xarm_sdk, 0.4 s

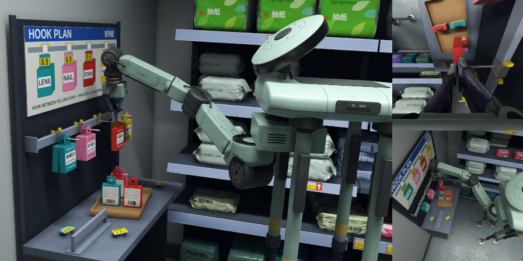R 728 -350 357, -5 -19 -98, 97 -23 0, 2. Base. Camera 394 1345 720, 1 -97 -23, -100 -2 5
arm.set_servo_cartesian([728.4, -350.3, 356.7, -179.8, 11.3, 76.5])
arm.set_gripper_position(11)
base.move(0.0, 0.0, 0.0)

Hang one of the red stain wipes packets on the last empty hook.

arm.set_servo_cartesian([769.4, -360.1, 354.8, -180.1, 11.5, 77.0])
arm.set_gripper_position(0)
base.move(0.0, -0.1, 0.0)
